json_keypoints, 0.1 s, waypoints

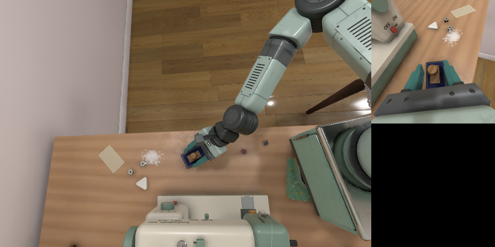R 424 -138 56, 72 25 -65, 33 -94 0, 50. Camera 386 -92 710, 6 -25 -97, -97 22 -11
{"arm": {"points": [338.2, -168.6, 134.1, 412.6, -105.4, 56.3, 435.9, -171.0, 56.3]}}

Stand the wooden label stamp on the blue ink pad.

{"arm": {"points": [336.6, -170.7, 141.6, 404.4, -88.5, 63.8, 441.0, -191.9, 63.7]}}
